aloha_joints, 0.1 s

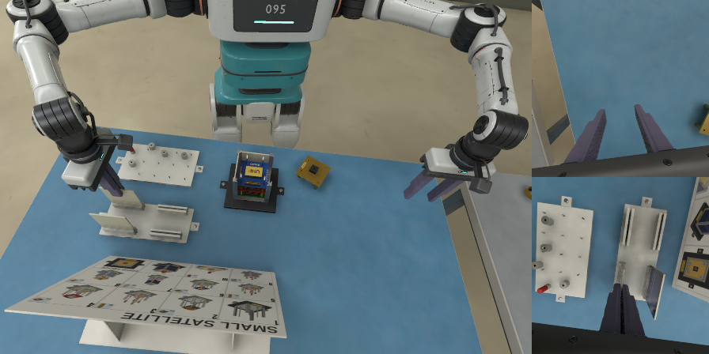R joints 91 67 -91 92 -90 90 -54, 470 -413 957, 0 0 -100, 98 -20 0, 2. L joints 103 45 -107 70 101 -87 11, 559 349 989, 0 0 -100, -20 -98 0, 52. Torso joints 388. Base. Camera 834 -138 1603, -50 13 -86, 12 99 8
[1.806, 0.793, -1.862, 1.227, 1.766, -1.517, 0.201, 0.40, 1.590, 1.171, -1.585, 1.599, -1.563, 1.574, -0.938, 0.01, 0.388, 0.000, 0.000, 0.000]

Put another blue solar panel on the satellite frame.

[1.806, 0.793, -1.862, 1.227, 1.766, -1.517, 0.200, 0.40, 1.622, 1.165, -1.566, 1.598, -1.549, 1.623, -0.924, 0.00, 0.388, 0.000, 0.000, 0.000]
